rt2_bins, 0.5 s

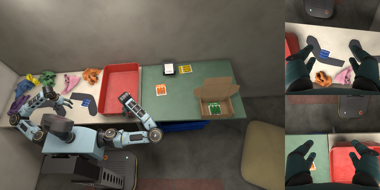R 318 -316 215, 0 0 -100, 0 100 0, 93, tips 19 -55 131, 19 54 131, -19 54 131, -19 -54 131. L 386 232 232, -1 0 -100, -10 99 0, 93, tips 18 54 131, 19 -55 131, -19 -54 131, -19 54 131. Base. Camera -222 -589 1390, 50 14 -85, 3 -99 -15

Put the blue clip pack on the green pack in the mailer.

0 128 127 128 128 128 128 42 128 128 128 128 128 128 128 128 128 128 128 128 184 110 117 129 128 203 42 128 128 128 128 128 128 128 128 128 128 128 128 128 128 128
